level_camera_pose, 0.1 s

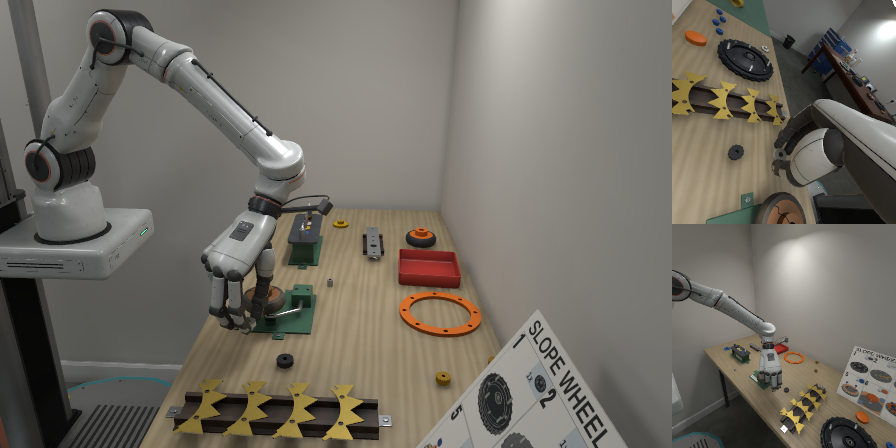R -157 499 799, 0 100 1, -56 1 -83, 19, tips 21 47 177, 34 87 178, 8 87 178, -15 61 79, -31 59 72. Base. Camera 1403, 0 36 93, 100 -1 0
R461625450500600501444501417019t500500500i500500500m500500500r500500500l500500500 B500500500

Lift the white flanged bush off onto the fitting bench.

R461634447501600500442500418004t501512497i499493498m500495498r500501500l501500500
